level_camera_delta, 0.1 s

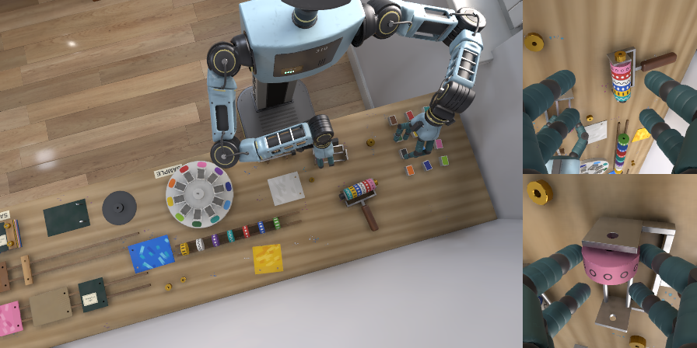R 238 1119 202, 23 95 -23, -12 26 96, 41, tips 19 -28 132, 19 29 132, -19 25 130, -19 -25 130. L 474 963 210, -16 91 -39, 26 -35 -90, 54, tips 19 35 131, 19 -35 131, -19 -35 131, -19 35 131. Base. Camera 1164, 0 99 12, 100 0 0

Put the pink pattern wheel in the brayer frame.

R497505499500500500485t500502499i500497500m500500500r500501500 L500500500500500500501t500501500i500500500m500500500r500501500 B500500500
